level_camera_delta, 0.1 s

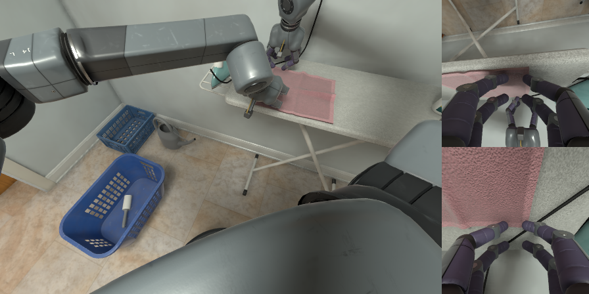R 246 404 706, 16 91 39, -93 0 37, 25, tips 22 -22 176, 22 22 176, -22 22 176, -22 -22 176. L 157 395 487, 37 71 60, -85 0 52, 25, tips 22 22 176, 22 -22 176, -22 -22 176, -22 22 176. Camera 1312, 0 83 56, 100 0 0

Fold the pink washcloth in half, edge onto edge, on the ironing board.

R501503501500500500501t500500501i500501500m500500500r500499501 L500501501500500500501i500500500m500500500r500500500
